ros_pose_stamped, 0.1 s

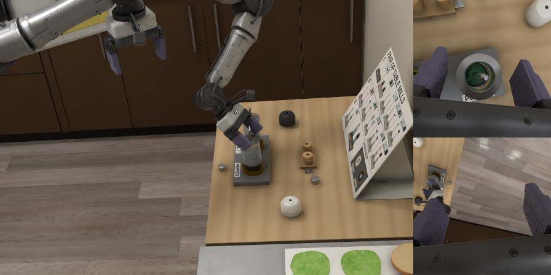R 524 34 1463, 0 0 -100, 0 -100 0, 94. L 308 397 982, 55 45 -70, 64 -77 0, 78. Base. Camera 1762 -337 2127, -76 31 -57, 44 89 -11
right_pose: {position: {x: 0.5245, y: 0.0338, z: 1.4629}, orientation: {x: -1.000, y: 0.000, z: 0.000, w: 0.000}}
right_gripper: {position: 0.0940}
left_pose: {position: {x: 0.3080, y: 0.3971, z: 0.9822}, orientation: {x: -0.868, y: -0.313, z: -0.362, w: 0.131}}
left_gripper: {position: 0.0783}
base: {forward: 0.0000, left: 0.0000, turn_left: 0.000}

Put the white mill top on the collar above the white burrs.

left_pose: {position: {x: 0.2965, y: 0.3877, z: 0.9982}, orientation: {x: -0.868, y: -0.313, z: -0.362, w: 0.131}}
